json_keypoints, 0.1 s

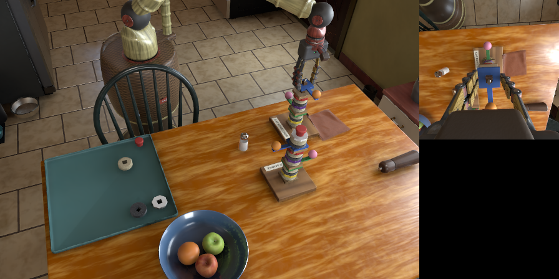R 741 323 256, 1 1 -100, 33 94 1, 55. Base. Camera 1381 -678 1130, -53 43 -73, 63 78 1
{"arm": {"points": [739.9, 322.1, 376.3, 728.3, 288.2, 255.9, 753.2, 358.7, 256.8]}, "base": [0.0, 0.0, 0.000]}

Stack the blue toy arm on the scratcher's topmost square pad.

{"arm": {"points": [740.6, 323.4, 353.1, 730.5, 293.6, 232.7, 752.3, 355.6, 233.4]}, "base": [0.1, 0.0, 0.000]}
